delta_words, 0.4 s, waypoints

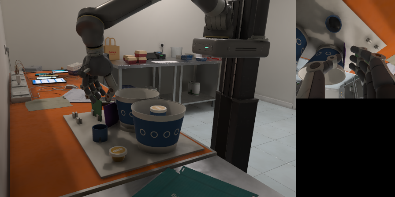R -171 242 894, 6 95 30, -89 -8 45, 24, tips 0 -25 176, 30 23 178, 0 23 178, -30 22 178. Base. Camera 398, 1 27 96, 100 -3 0

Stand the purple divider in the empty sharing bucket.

R left 1 down 8 away 2 tipaway 0 close 1t500500500i500500500m500500500 B500500500
